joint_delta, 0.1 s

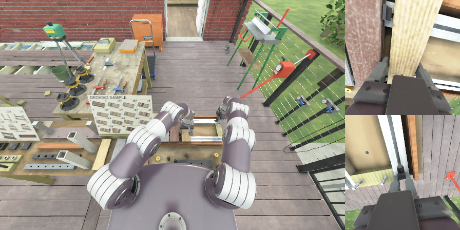R joints 21 87 5 41 0 47 -111, 567 -381 53, 0 0 -100, 100 1 0, 19. L joints -36 78 6 62 0 33 37, 464 -102 50, 0 0 -100, 1 -100 0, 75. Torso joints 883. Base. Head 0 55. Camera 15 -2 908, 57 0 -82, 0 -100 0

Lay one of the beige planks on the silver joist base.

R500504500498498498501481 L493510488481470535531500 B500500500 E500500
